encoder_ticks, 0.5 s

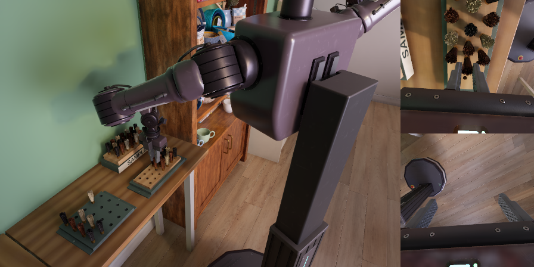R joints 38 141 -50 108 -77 36 76, 192 -590 490, 0 0 -100, 0 -100 0, 110. L joints 59 38 -89 78 -66 -20 59, 473 202 95, 0 0 -100, -92 -39 0, 18. Torso joints 937. Base. Camera -357 597 839, 65 -51 -56, -61 -79 1
2481,3649,1478,3282,1170,2454,2911,110,2721,2476,1034,2934,1295,1824,2716,18,937,0,0,2048

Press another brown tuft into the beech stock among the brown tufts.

2477,3645,1483,3280,1169,2453,2915,110,2703,2453,1024,2884,1328,1828,2685,0,937,0,0,2048
